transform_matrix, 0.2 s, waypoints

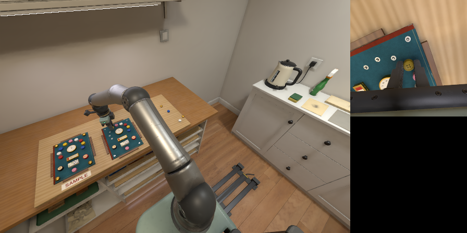R 687 152 39, 0 0 -100, 95 -31 0, 19. Base. Camera 0 105 700, 58 -39 -72, -56 -83 0
matrix: 0.309 0.951 0.000 0.687 0.951 -0.309 -0.004 0.152 -0.004 0.001 -1.000 0.039; gripper: 0.019
base: 0.000 0.000 0.000

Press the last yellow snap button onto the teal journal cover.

matrix: 0.308 0.951 0.002 0.687 0.951 -0.308 0.004 0.152 0.004 0.001 -1.000 0.035; gripper: 0.022
